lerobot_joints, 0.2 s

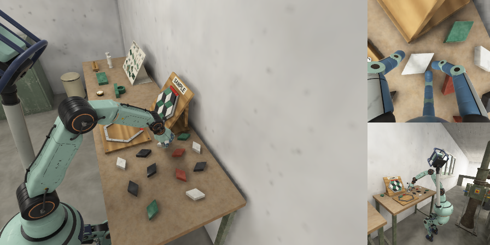R joints -16 21 96 12 29 69, 558 199 39, 35 25 -90, 47 -88 -6, 46, tips 0 -62 147, 13 8 146, -14 8 147. Torso joints 151. Base. Camera 278 -595 871, 33 70 -63, 91 -41 3
{"j1.pos": -15.9, "j2.pos": 20.5, "j3.pos": 95.8, "j4.pos": 11.6, "j5.pos": 29.4, "j6.pos": 68.6, "grip.pos": 32, "thumb_x.pos": 0.0, "thumb_y.pos": -61.6, "thumb_z.pos": 146.6, "index_x.pos": 13.3, "index_y.pos": 7.9, "index_z.pos": 146.5, "middle_x.pos": -13.5, "middle_y.pos": 7.9, "middle_z.pos": 147.0, "t1.pos": 150.6, "forward.pos": 0.0, "left.pos": 0.0, "turn_left.pos": 0.0}

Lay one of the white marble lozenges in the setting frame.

{"j1.pos": -15.8, "j2.pos": 21.5, "j3.pos": 96.5, "j4.pos": 12.3, "j5.pos": 27.7, "j6.pos": 67.6, "grip.pos": 32, "thumb_x.pos": 0.0, "thumb_y.pos": -61.5, "thumb_z.pos": 146.7, "index_x.pos": 13.0, "index_y.pos": 7.7, "index_z.pos": 146.3, "middle_x.pos": -13.0, "middle_y.pos": 7.6, "middle_z.pos": 147.0, "t1.pos": 150.6, "forward.pos": 0.0, "left.pos": 0.1, "turn_left.pos": 0.0}
